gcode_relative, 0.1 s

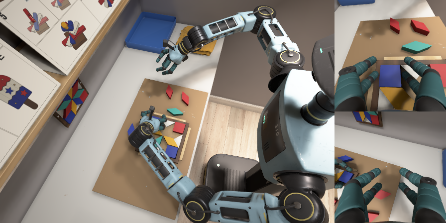R 556 -298 1033, 69 17 -71, 24 -97 -1, 38, tips 19 -27 131, 19 27 131, -19 27 131, -19 -27 131. L 547 -87 911, -2 -73 -68, -99 9 -7, 57, tips 19 37 131, 19 -36 131, -19 -35 131, -19 35 131. Base. Camera 369 332 1743, 13 -48 -87, -98 -20 -4

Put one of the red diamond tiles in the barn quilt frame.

T1 G91 G1 X0.0 Y0.0 Z0.0 A0.0 B0.0 C0.0 S38.3
T2 G91 G1 X-2.8 Y-4.2 Z7.0 A0.0 B1.1 C0.3 S48.0
T2 M100 (thumb) 0.0 -2.6 0.0
T2 M100 (index) 0.0 2.7 0.0
T2 M100 (middle) 0.0 3.1 -0.1
T2 M100 (ring) 0.0 -3.1 0.3
